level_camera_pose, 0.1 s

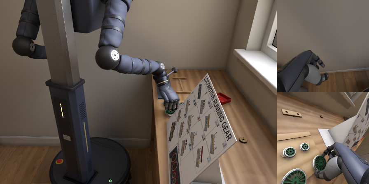R 169 636 951, 0 100 0, 57 0 -82, 32, tips 15 12 125, 15 75 126, 6 43 65, -9 40 58, -21 40 53. L -517 669 1418, 0 100 0, 38 0 -92, 10, tips 15 -29 124, 15 -64 126, 6 -44 74, -10 -40 66, -22 -39 59. Base. Camera 1418, 0 49 87, 100 -1 0
R542659488500600500557500418032t500500500i500500500m500500500r500500500l500500500 L371667604500600500538500408010t500500500i500500500m500500500r500500500l500500500 B500500500

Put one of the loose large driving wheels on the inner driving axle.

R542656488501600500557500418017t500513499i501488498m500500499r500500499l500501499 Li500500499m500500499
